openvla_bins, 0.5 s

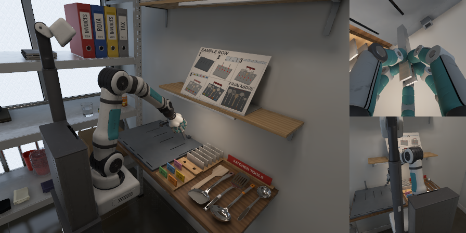R 47 85 1298, 42 58 70, 63 -74 24, 11, tips 0 -16 146, 12 -4 145, 6 10 145, -6 10 144, -13 -4 145. Base. Camera 748, 6 -91 -41

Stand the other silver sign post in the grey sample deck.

143 116 191 139 134 117 16 128 128 127 128 128 128 130 128 130 126 129 130 128 128 128 128 128 128
